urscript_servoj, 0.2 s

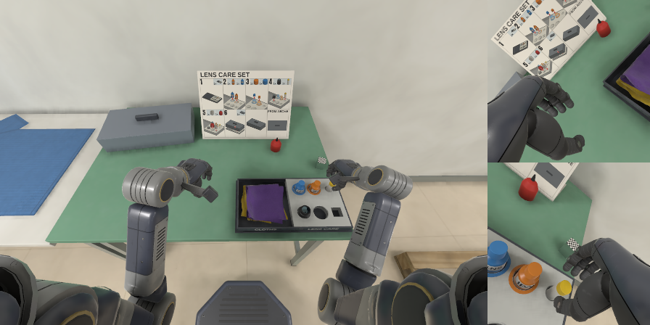R joints 23 11 3 107 18 -80 -23, 477 -320 925, 9 2 -100, 100 -1 8, 40, tips 14 20 124, 21 74 126, 4 75 125, -13 75 122, -27 77 109. L joints -6 8 -5 129 3 -95 -2, 412 123 1003, 9 -2 -100, -96 26 -9, 44, tips 15 -17 124, 21 -76 125, 4 -77 125, -12 -77 122, -28 -79 109. Torso joints 644. Base. Head 0 52. Camera 108 -1 1499, 62 0 -78, 0 -100 0
servoj([0.3994, 0.1889, 0.0587, 1.8624, 0.3086, -1.3875, -0.3952]) # right
rq_move(149) # right
set_thumb([0.014, 0.020, 0.124]) # right
set_index([0.021, 0.074, 0.126]) # right
set_middle([0.004, 0.075, 0.125]) # right
set_ring([-0.013, 0.075, 0.122]) # right
set_little([-0.027, 0.077, 0.109]) # right
servoj([-0.1002, 0.1414, -0.0891, 2.2592, 0.0575, -1.6631, -0.0404]) # left
rq_move(138) # left
set_thumb([0.015, -0.017, 0.124]) # left
set_index([0.021, -0.076, 0.125]) # left
set_middle([0.004, -0.077, 0.125]) # left
set_ring([-0.012, -0.077, 0.122]) # left
set_little([-0.028, -0.079, 0.109]) # left
set_torso([0.644])
set_base([0.000, 0.000, 0.0000])
set_head([0.0001, 0.9003])

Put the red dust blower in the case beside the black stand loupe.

servoj([0.3867, 0.2452, 0.0486, 1.8830, 0.2908, -1.4607, -0.3631]) # right
rq_move(133) # right
set_thumb([0.015, 0.016, 0.124]) # right
set_index([0.022, 0.077, 0.126]) # right
set_middle([0.004, 0.078, 0.125]) # right
set_ring([-0.013, 0.078, 0.122]) # right
set_little([-0.027, 0.080, 0.109]) # right
rq_move(136) # left
set_index([0.021, -0.076, 0.126]) # left
set_middle([0.004, -0.076, 0.125]) # left
set_base([0.000, 0.000, 0.0001])
set_head([0.0017, 0.8982])
